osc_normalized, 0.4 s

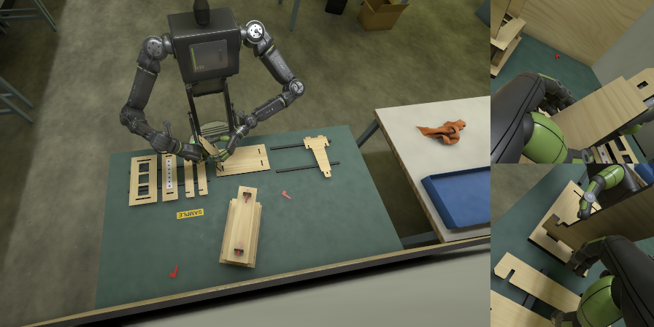R 451 -167 95, 0 -1 -100, 11 99 -1, 54, tips 15 12 124, 24 81 125, 6 82 125, -10 40 67, -22 39 60. L 455 -89 148, -11 -96 -24, -99 11 0, 58, tips 15 -10 124, 20 -83 125, 4 -84 126, -13 -84 122, -27 -81 109. Base. Camera 987 -120 1050, -42 16 -89, 28 96 4

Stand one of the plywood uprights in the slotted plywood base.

[0.000, 0.000, 0.000, 0.000, 0.000, 0.000, -0.14, 0.000, 0.000, 0.000, 0.000, 0.000, 0.000, 0.000, 0.000, 0.000, 0.000, 0.000, 0.000, 0.000, 0.000, 0.000, 0.005, 0.029, -0.059, 0.036, -0.034, -0.021, 0.09, 0.000, 0.000, 0.000, 0.000, 0.000, 0.000, 0.000, 0.000, 0.000, 0.000, 0.000, 0.000, 0.000, 0.000, 0.000, 0.000, 0.000, 0.000]
